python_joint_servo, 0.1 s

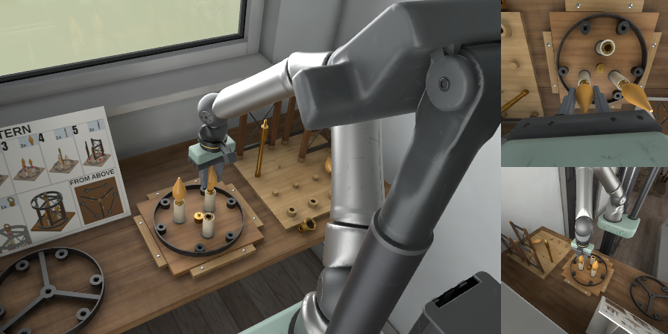R joints 34 44 46 105 -41 49 -153, 548 -5 888, 0 0 -100, -9 100 0, 32. Torso joints 520. Camera -203 416 1719, 60 -44 -67, -51 -85 10
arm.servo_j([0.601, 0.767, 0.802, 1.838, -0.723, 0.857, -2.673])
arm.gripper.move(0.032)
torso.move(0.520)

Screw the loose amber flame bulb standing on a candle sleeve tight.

arm.servo_j([0.562, 0.744, 0.743, 1.837, -0.671, 0.832, -2.459])
arm.gripper.move(0.025)
